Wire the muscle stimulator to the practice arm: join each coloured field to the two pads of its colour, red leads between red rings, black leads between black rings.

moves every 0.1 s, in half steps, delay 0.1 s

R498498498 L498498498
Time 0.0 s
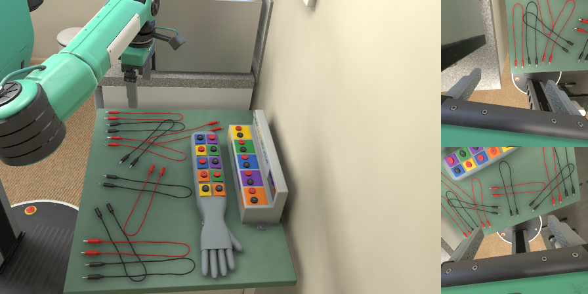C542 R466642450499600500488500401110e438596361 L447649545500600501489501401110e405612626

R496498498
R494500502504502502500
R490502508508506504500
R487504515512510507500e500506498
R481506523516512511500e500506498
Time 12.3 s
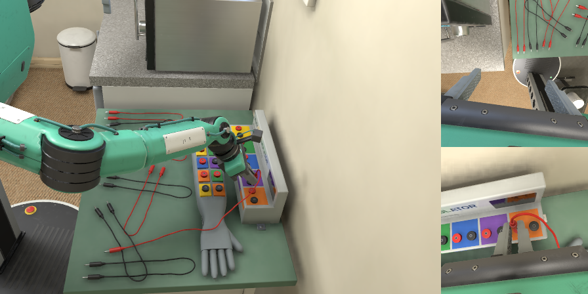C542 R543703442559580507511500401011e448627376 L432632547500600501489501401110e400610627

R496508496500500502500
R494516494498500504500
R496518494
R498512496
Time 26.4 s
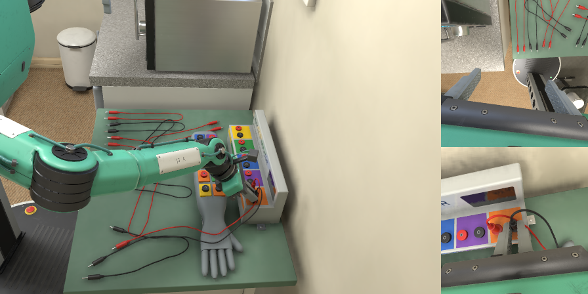C542 R543710433564577507511500401011e445632370 L432631547500600501489501401110e400610628

hold
hold
R498496498
R486474497500498504500e500478494
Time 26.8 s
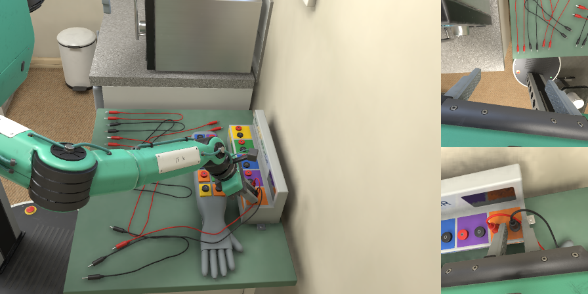C542 R543709433564577507511500401025e445631370 L432631547500600501489501401110e400610628

R470448495500498508500e497458484
R456432490497494518500
R443434486495490530500
R435442483493488536500
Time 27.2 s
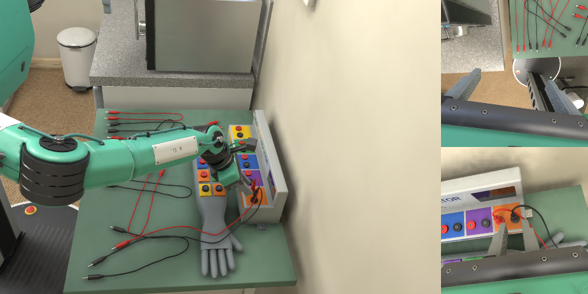C542 R537699432556582508514500401025e444624366 L432631547500600501489501401110e400610627

R427454481494488538500
R419466477494488540500e487468481
R415478473492488538500e487476481
R415488469490488538500e489484484
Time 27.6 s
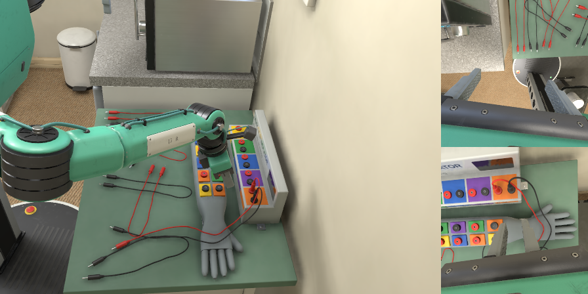C542 R522690428531595508522501402025e440615361 L432632547500600501489501401110e400610628

R415498469490488538500e492490488
R415504469490488538500
R413510470488486539500
R415514469488488539500
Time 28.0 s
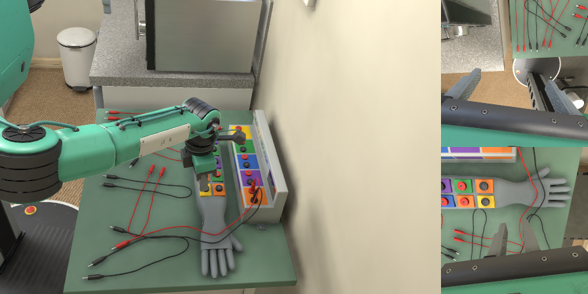C542 R504690422505600502530500405025e438612357 L432632547500600501489501401110e400610627

R415520469485488537500e502504502
R417526469485488537500e506508508
R419530471485488537500e506512508
R423538473485488537500
